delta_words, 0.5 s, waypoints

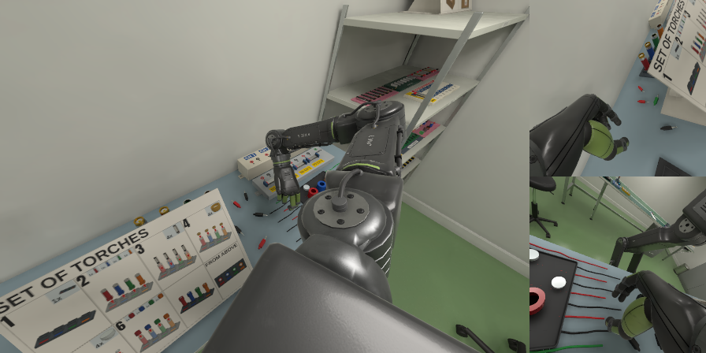R 89 547 439, 1 100 0, 28 -1 -96, 35, tips 15 22 124, 24 72 125, 6 71 125, -10 40 66, -21 39 59. L -558 391 25, 0 100 0, -2 0 -100, 13, tips 15 -27 124, 15 -66 125, 7 -44 74, -10 -40 66, -21 -39 60. Base. Head -59 44. Camera 623, 0 70 72, 100 0 0

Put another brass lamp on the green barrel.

R right 139 down 16 away 35 ccw 39 open 1t500499500i500500500m500500500r500500499l500500500 L near 1 tipaway 0 close 1t500500500i499500500m499501499r500500500l500500500 B500500500 E501500
